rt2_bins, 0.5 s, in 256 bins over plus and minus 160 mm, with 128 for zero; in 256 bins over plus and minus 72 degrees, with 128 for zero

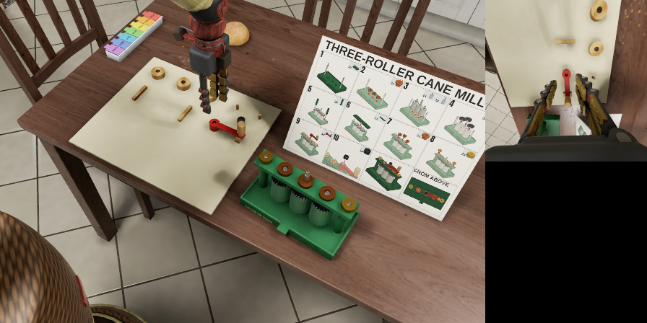R 621 315 120, 0 0 -100, 83 56 0, 43. Camera 356 -373 898, 26 51 -82, 90 -44 1

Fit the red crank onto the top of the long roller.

0 128 129 123 128 128 128 172
